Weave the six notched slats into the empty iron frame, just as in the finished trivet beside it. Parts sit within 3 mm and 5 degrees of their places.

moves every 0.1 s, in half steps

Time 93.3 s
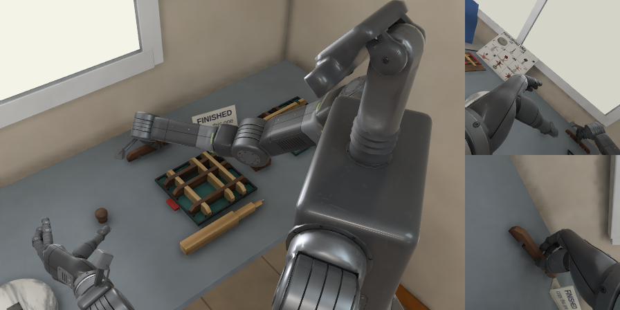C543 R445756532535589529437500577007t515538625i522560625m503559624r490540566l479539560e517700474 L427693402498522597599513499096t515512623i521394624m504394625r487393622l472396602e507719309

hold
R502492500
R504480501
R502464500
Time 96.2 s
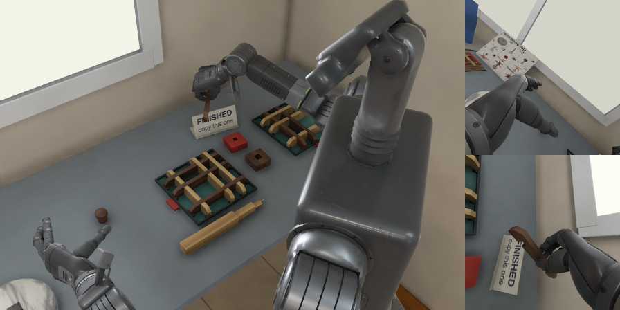C543 R488730559503589545400505498007t515538625i521560625m503559624r490540566l479539560e575701502 L427693402498522597599513499096t515512623i521394624m504394625r487393622l472396602e507719309

R611500535498460500500
R614502530498462498500
R615502528500462498500
R616506524500466498500
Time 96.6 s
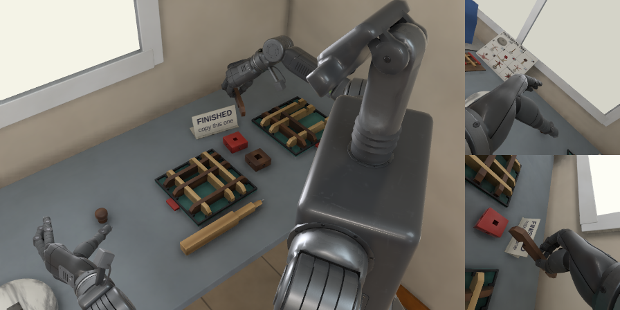C543 R511731566491589544404505471007t515538625i521560625m503559624r490540566l479539560e593694503 L427693402498522597599513499096t515512623i521394624m504394625r487393622l472396602e507719308

R618510520500468498500
R619512518500470498500
R618514514498472498500
R618518510498476498500
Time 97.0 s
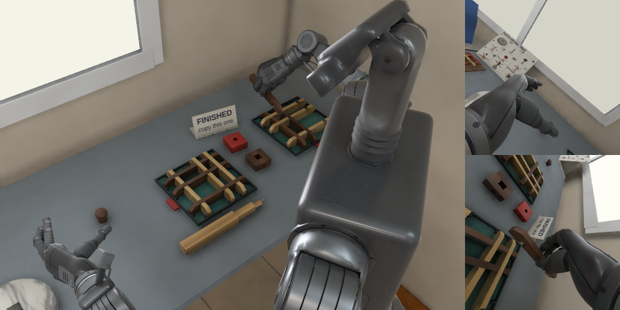C543 R535733570482589542413505451007t515538625i521560625m503559624r490540566l479539560e603691501 L427693402498522597599513499096t515512623i521394624m504394625r487393622l472396602e507719308

R617520508500478498500
R618524504500480498500
R616528502498482498500
R602532499498484498500
